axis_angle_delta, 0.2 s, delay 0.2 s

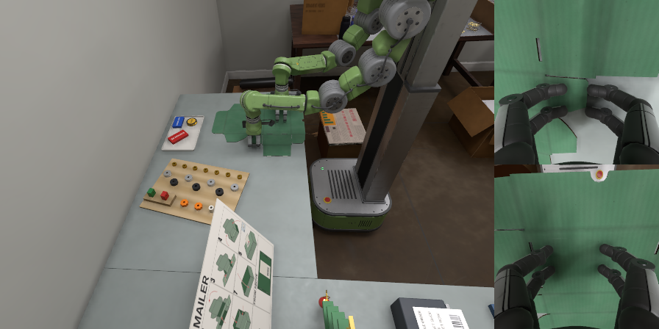R 424 -25 17, 1 0 -100, 1 100 0, 69, tips 18 -43 146, 18 43 145, -18 43 146, -18 -44 146. L 546 156 0, 1 -14 -99, 1 99 -14, 26, tips 18 21 130, 18 -21 131, -18 -21 131, -18 21 131. Base. Camera 450 1085 852, 11 -67 -73, -99 -7 -8

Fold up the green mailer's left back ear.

right position: -0.1 -0.1 -1.3; rotation: -0.62 0.78 0.03 0.7; gripper: 7.2; thumb: 0.0 0.0 0.0; index: 0.0 0.3 0.2; middle: 0.0 0.3 0.1; ring: 0.0 0.7 0.1
left position: 0.0 -0.5 0.7; rotation: -0.67 0.74 0.04 0.4; gripper: 2.5; thumb: 0.0 -0.1 0.1; index: 0.0 -0.1 0.0; middle: 0.0 -0.1 0.0; ring: 0.0 0.1 0.0
base: 0.0 0.0 0.0
